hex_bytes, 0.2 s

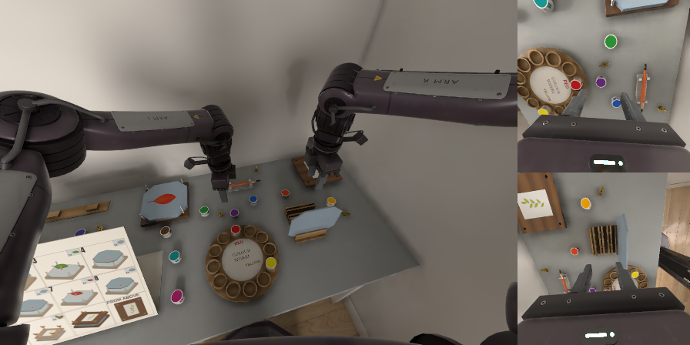R 170 448 383, 0 100 0, 22 0 -98, 44. L -115 549 415, 0 100 -1, -4 1 100, 63. Base. Camera 710, 0 74 67, 100 0 0

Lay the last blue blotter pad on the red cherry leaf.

8108187F98067FC8009A37ED7EE7F28008008006C87FF7FE7FD
